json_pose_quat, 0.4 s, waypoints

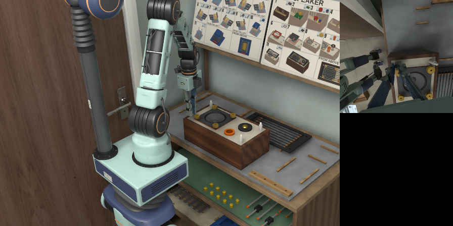R 391 189 155, 0 0 -100, 98 18 0, 12. Base. Camera -675 -999 1090, 54 67 -51, 75 -65 -7
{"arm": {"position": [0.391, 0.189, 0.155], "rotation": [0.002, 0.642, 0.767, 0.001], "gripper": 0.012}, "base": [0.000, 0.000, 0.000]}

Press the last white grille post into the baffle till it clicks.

{"arm": {"position": [0.391, 0.189, 0.158], "rotation": [0.001, 0.642, 0.767, 0.000], "gripper": 0.028}}
